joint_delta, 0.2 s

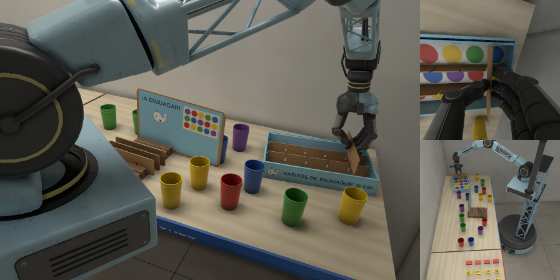R joints 6 67 25 62 142 -55 -105, 946 54 109, 8 -13 -99, 65 -75 15, 0, tips 0 -12 176, 30 9 178, 0 9 178, -30 10 178. Torso joints 627. Base. Camera 47 -386 584, 53 70 -49, 82 -58 5

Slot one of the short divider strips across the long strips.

R499506499498498502506500t500510496i500496499m500495498r500495498 B500500500
